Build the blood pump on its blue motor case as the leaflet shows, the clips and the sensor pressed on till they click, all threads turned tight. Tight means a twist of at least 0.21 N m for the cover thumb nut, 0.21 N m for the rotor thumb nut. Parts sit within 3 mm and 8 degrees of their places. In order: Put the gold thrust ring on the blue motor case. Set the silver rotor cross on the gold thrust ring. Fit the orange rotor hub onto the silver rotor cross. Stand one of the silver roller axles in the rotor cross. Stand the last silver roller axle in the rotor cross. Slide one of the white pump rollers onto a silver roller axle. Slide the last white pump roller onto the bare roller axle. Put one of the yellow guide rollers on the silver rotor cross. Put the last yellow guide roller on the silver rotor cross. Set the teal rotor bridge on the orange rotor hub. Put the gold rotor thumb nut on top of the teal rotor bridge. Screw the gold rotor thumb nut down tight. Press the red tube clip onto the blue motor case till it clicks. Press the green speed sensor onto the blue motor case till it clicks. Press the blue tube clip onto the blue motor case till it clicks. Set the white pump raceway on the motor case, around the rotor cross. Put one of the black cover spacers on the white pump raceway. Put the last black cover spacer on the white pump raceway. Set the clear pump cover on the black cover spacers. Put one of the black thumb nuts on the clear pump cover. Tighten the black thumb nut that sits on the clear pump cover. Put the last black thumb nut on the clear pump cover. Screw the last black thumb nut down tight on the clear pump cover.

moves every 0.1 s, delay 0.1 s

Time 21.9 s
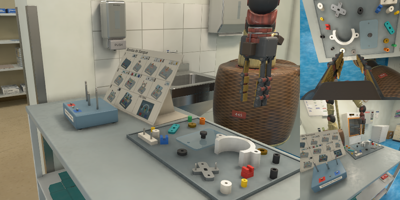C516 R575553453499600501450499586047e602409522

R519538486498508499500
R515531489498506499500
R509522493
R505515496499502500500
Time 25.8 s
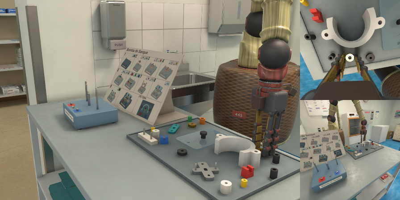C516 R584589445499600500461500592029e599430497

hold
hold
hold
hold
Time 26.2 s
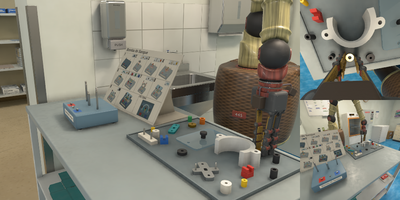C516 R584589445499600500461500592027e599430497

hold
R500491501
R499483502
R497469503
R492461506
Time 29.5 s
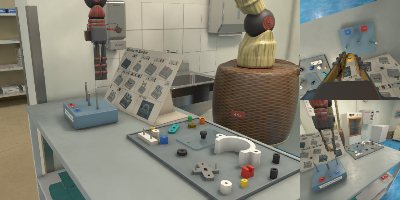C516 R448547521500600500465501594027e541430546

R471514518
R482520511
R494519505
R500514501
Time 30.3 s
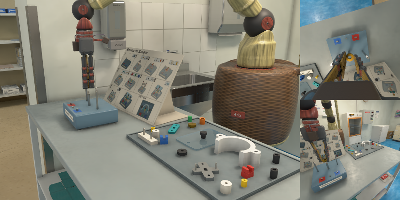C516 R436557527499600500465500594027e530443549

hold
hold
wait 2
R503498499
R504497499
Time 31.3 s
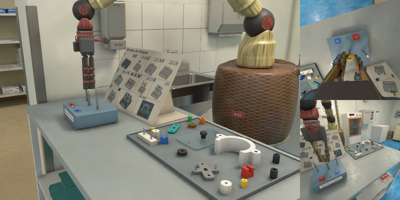C516 R437557527500600500465500594027e530442549

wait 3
R501503500
R501508499500500501500
R502512499
R502511500
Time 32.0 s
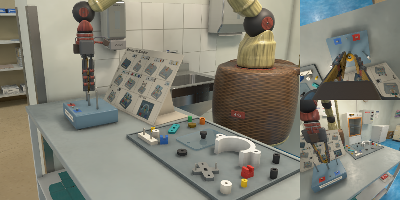C516 R436560527499600500465500594027e529443548

R502509500
R502506501
R502503500
R502502500
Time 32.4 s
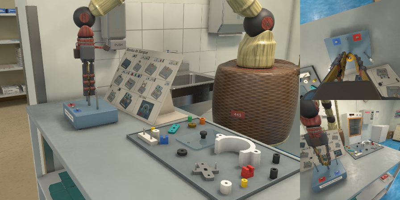C516 R436564527499600500465500594027e529445548

hold
hold
hold
hold
R502503501
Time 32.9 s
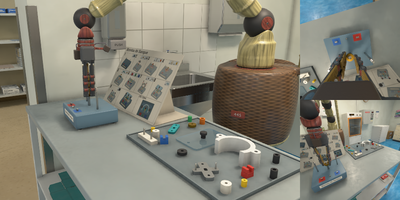C516 R437565527499600500465500594027e528446548

R502509501
R502516500
R501519500
R502517500
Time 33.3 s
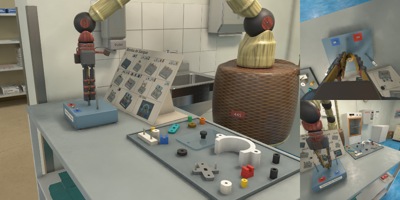C516 R437570527499600500465500594027e527448548

R502512501
R502505500
R502503500
hold
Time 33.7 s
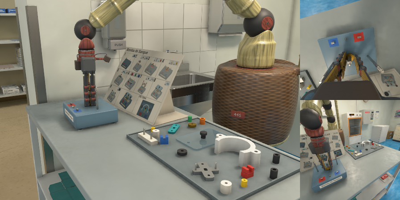C516 R437575527499600500465500594027e526451547

hold
hold
R502499501500500500515
hold
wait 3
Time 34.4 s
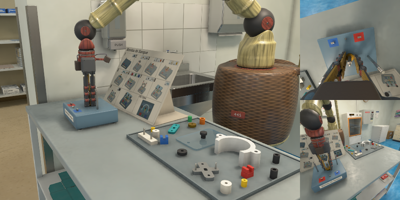C516 R437576527499600500465500594027e525452547

hold
hold
hold
hold
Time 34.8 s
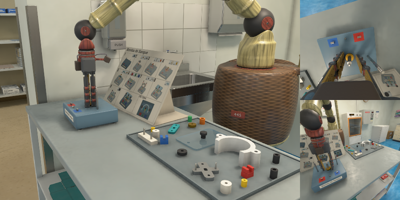C516 R437576527499600500465500594042e525452547

hold
R501492500
R501484500
R501468500
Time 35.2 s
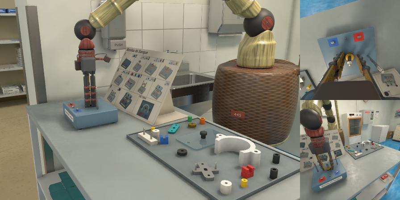C516 R437575527499600500465500594042e526452547

R502457500
R501447500
R503448499
R507456493500499500500
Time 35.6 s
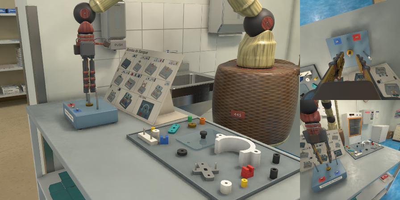C516 R437560527498600500465500594042e530443548

R514466485500496500535
R524478474500492499500
R532487465501489499500
R538497459501486499500
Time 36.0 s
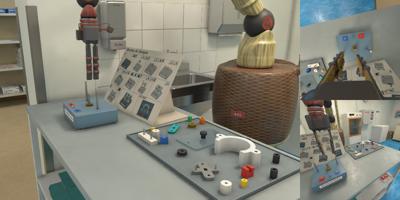C516 R443546519499600499458500591042e536434547

R539503458500485500500
R539508459499485500500
R539510459499485500500
R539511459500485499500
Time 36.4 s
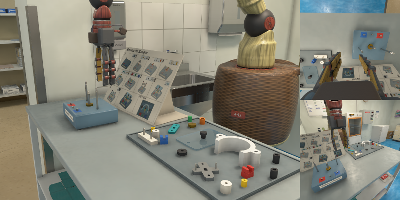C516 R458548502498600500440499580069e544429539

R539511459500485499500
R539511459500485499500
R538511459499485500500
R538510459499485500500
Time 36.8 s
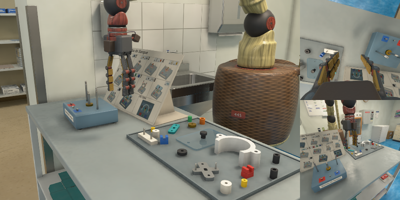C516 R472553487499600500426499568077e551428531

R539510459499485500500
R539511458500485499500
R538511458500485500500
R538511458500485500500
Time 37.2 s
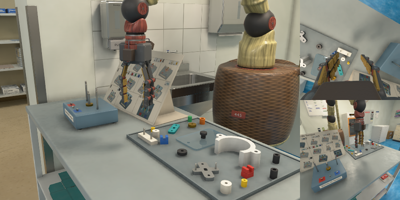C516 R489559468499600500412499548077e557428522

R539511459499485500500
R538511459499485499500
R538511460499485499500
R538511460499485499500
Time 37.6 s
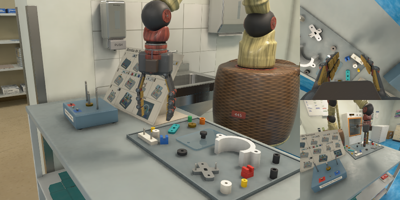C516 R504564451499600500404499528077e563431512

R538511460499485500500
R538511460500485500500
R537511459500485500500
R535511461499486499500
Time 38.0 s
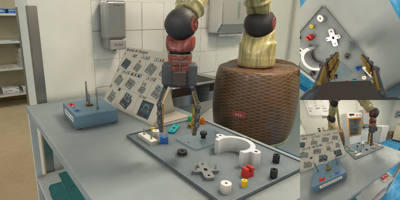C516 R520569433499600501400499507077e569435502

R533512464499488499500
R528511471499491500500
R522509477499495500500
R514507486499498500500
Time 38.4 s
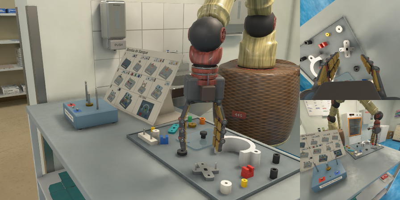C516 R533575419499600501400499491077e575441493

R507506493
R503505498
R501503500
hold
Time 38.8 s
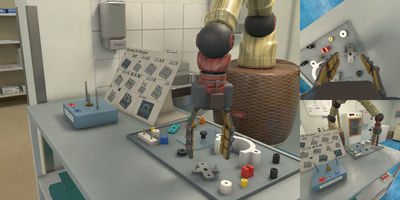C516 R536577416499600500400499491077e577444490

hold
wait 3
R499498502
R498498503
R498498503
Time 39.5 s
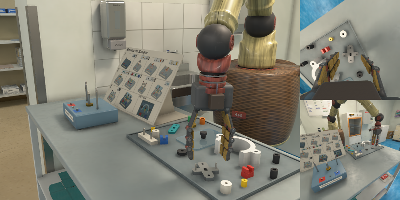C516 R536578416499600500400499491077e577444489

hold
hold
hold
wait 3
R500504502
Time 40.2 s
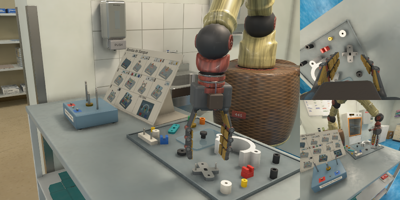C516 R535578416499600500400499491077e576444490

R499510502500499500500
R499517503
R499520502
R500518502
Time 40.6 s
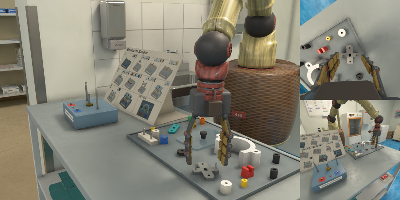C516 R535583416499600500401499490077e575447488

R501512501
R500506501499500500500
R500503502
hold
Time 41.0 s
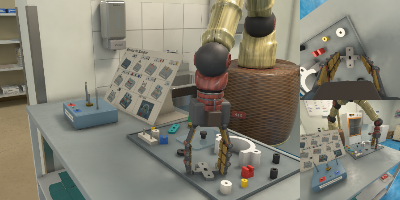C516 R535588416499600500401499490077e575451487

hold
R500498501500500500480
hold
hold
hold
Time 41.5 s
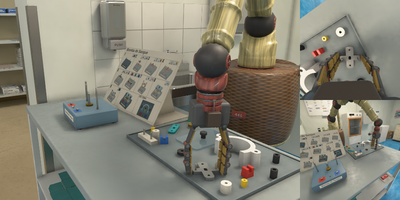C516 R535589416499600500401499490077e574451487

hold
hold
hold
hold
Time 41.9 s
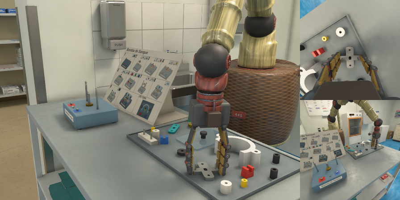C516 R535589416500600500401499490069e574451487

hold
hold
R500493502
R498486504
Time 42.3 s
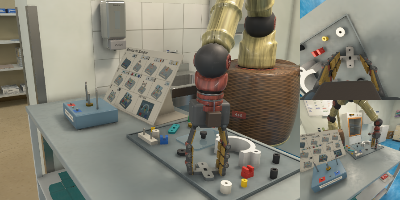C516 R535589416499600500401499490069e574451487

R491478512
R482474521500499500500
R473474532500497499500
R467477538500496499500
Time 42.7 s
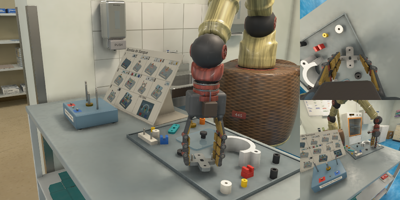C516 R533584419499600500401499490069e574445491

R464480541500496500500
R463481541500495501500
R464482541501495501500
R464483541501495500500
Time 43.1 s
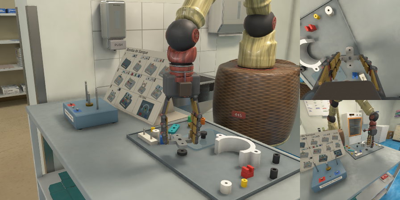C516 R518574436500600499401500483069e568438501

R464483542501495500500
R463483542500496500500
R464483542500496501500
R464483542501495500500
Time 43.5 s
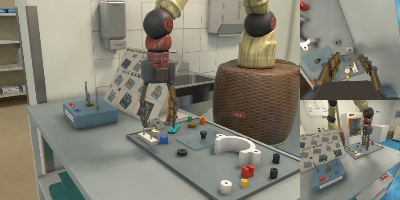C516 R503568452500600499403500476069e562433511

R464483541501495500500
R464482540501495501500
R465483541500496501500
R465483541500496501500
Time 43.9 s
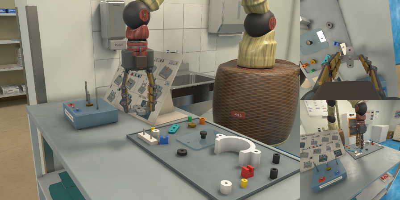C516 R488562469500600499405500470069e556431521

R465483542500495500500
R465483541501495500500
R465483540501495501500
R465484540501496501500
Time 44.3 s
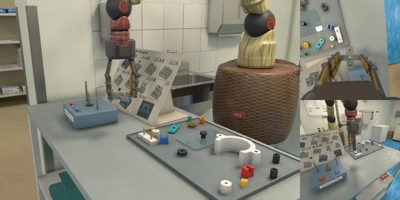C516 R473556486500600499407500463069e550429530

R465483541500496501500
R465483541500495500500
R465483541500495500500
R466485541501495501500
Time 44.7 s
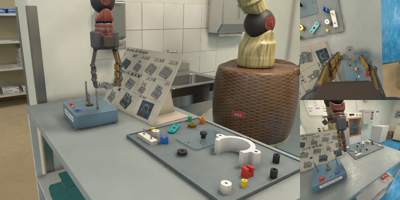C516 R458549503500600499410500457069e544430538

R466488541501496501500
R467494539501496501500
R471503534500497501500
R478512527500498501500
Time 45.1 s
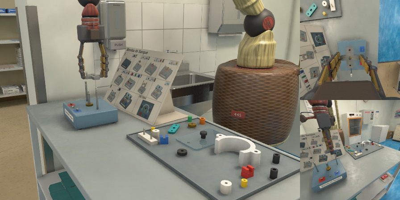C516 R445545517500600500412500452069e536435546

R487519517500499501500
R495522508
R500520502
R502513500
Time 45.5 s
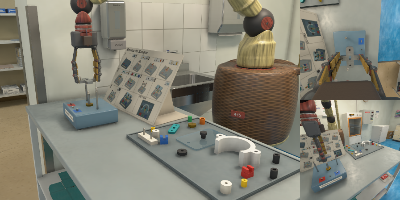C516 R436553527500600499414500450069e530442549

R502506500
R502503500
hold
hold
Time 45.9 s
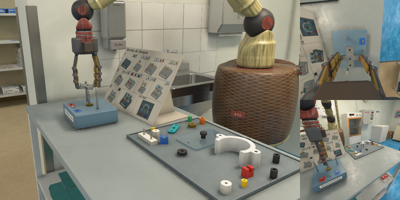C516 R436558527500600500414500450069e529443549

hold
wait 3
R503498500
R504498499
hold
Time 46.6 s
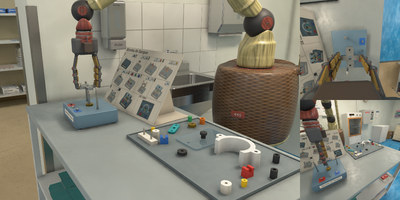C516 R436558527500600500414500450069e529444549

hold
hold
hold
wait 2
R502502500
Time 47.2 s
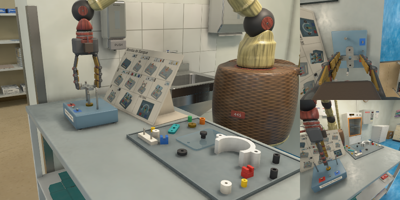C516 R436558527500600499414500450069e530443548

R502507500
R502512500
R501512500
R502509500
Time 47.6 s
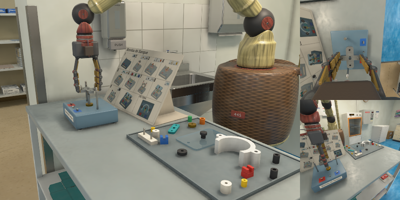C516 R436562527500600500414500450069e529445548

R502505500500500500500
R502502500
R502502500
hold
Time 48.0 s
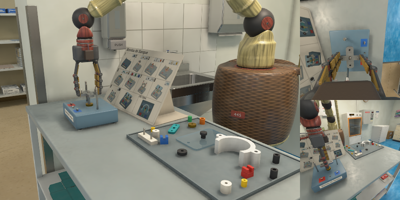C516 R436565527500600500414500450069e528447548

hold
hold
R501502501
R502507501
R502513500
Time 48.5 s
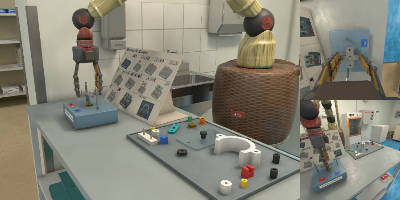C516 R436566527500600500414500450069e528447548

R502515500
R502513500
R502508501
R502504501
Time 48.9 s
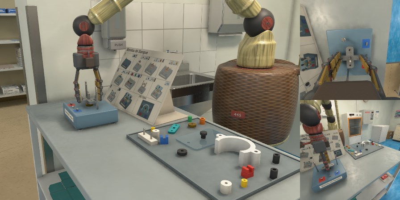C516 R436572526500600500414500450069e526451547

R502502500
hold
R502499500
hold
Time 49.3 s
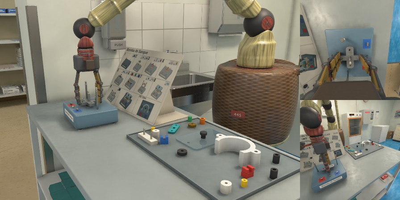C516 R436574526500600500414500450069e526452547

hold
R502498501
R502497501500500500513
hold
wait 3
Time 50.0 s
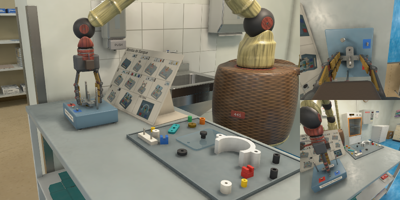C516 R436574526500600500414500450069e526452547

hold
hold
hold
hold
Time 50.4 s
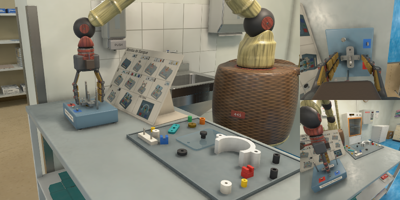C516 R437574527500600500414500450082e526451547

hold
R502492500
R502483500
R501468500
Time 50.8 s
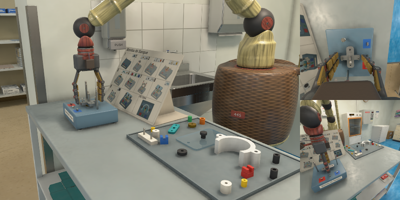C516 R437573527500600500414500450082e526451547

R501457500
R502450499
R506451497500501500460
R515457489500506499460
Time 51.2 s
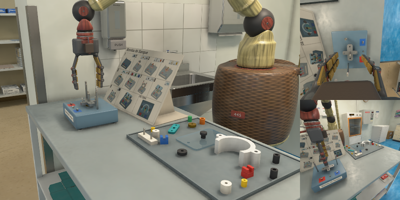C516 R437558526500600500414499450082e530443548

R525466481500511499460
R534475472500515499500
R542483466500517500500
R545491464500519500461
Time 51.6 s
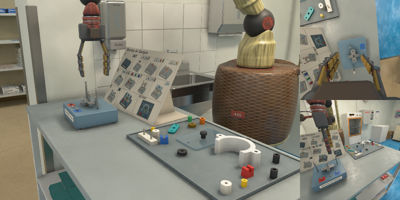C516 R445544519500600499408499462078e539432546

R546495464500520499500
R546499464500520499500
R545499464500520499500
R548500468500520499500
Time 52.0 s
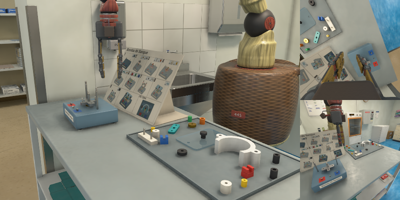C516 R465543503499600500400499492040e550424540

R551499472499520499500
R555499479499519499500
R556498485500519499500
R558499493500520499500
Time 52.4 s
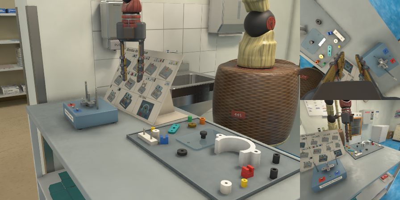C516 R486543492499600500402499520039e562417537

R558500499500520499500
R558500507500520499500
R557499513500519499500
R556499517499519499500
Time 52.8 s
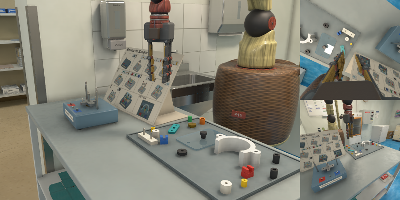C516 R509544492499600500412499547039e576410539

R555499519500520499500
R555502520500520499500
R553506520500520499500
R551513519500519499500
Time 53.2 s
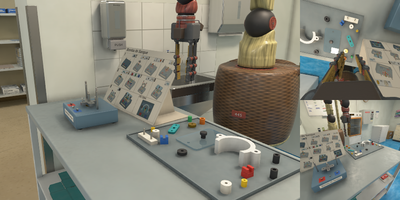C516 R532545500499600499428499569039e590404546

R545519516500517499500
R534528512500512499500
R521536509500507499500
R510545505
